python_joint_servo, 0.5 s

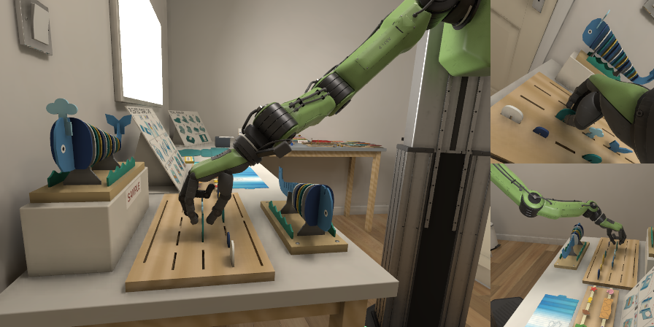R joints 11 43 60 -51 66, 461 -638 59, 6 -16 -98, 38 -91 18, 14, tips 15 32 124, 23 61 126, 6 62 125, -10 40 66. Torso joints 804. Base. Camera 904 -457 250, -96 -22 -18, -23 97 3
arm.servo_j([0.186, 0.754, 1.048, -0.897, 1.158])
arm.gripper.move(0.014)
arm.move_thumb(0.015, 0.032, 0.124)
arm.move_index(0.023, 0.061, 0.126)
arm.move_middle(0.006, 0.062, 0.125)
arm.move_ring(-0.010, 0.040, 0.066)
torso.move(0.804)
base.move(0.000, 0.000, 0.000)

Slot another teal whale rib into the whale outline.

arm.servo_j([0.187, 0.754, 1.044, -0.894, 1.157])
arm.gripper.move(0.006)
arm.move_thumb(0.015, 0.037, 0.124)
arm.move_index(0.021, 0.057, 0.125)
arm.move_middle(0.005, 0.059, 0.125)
